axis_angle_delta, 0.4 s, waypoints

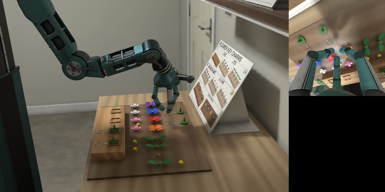R 523 123 92, -1 0 -100, -61 -80 1, 17, tips 0 -17 153, 14 8 153, -15 8 152. Base. Camera 707 -1031 592, -21 91 -36, 98 21 -5

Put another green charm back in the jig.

position: 6.1 4.2 -3.2; rotation: 0.03 -0.06 1.00 7.3; gripper: 1.7; thumb: 0.0 0.0 0.0; index: 0.0 0.0 0.0; middle: 0.0 0.0 0.0
